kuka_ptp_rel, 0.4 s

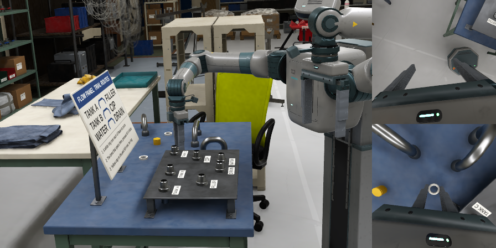R joints 87 66 -97 120 -96 82 -125, 496 -364 37, 0 0 -100, 0 100 0, 36. L joints 2 117 12 106 120 -95 20, 422 529 350, 0 0 -100, 0 -100 0, 128. Torso joints 697. Base. Camera 1170 1548 725, -33 -90 -28, -93 36 -5

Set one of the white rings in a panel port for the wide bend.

R: PTP_REL {A1 5.72, A2 -8.91, A3 2.03, A4 -3.38, A5 6.20, A6 4.52, A7 5.09}
R: GRIP(30.3)
L: PTP_REL {A1 0.05, A2 0.03, A3 0.02, A4 0.05, A5 0.03, A6 -0.02, A7 0.05}
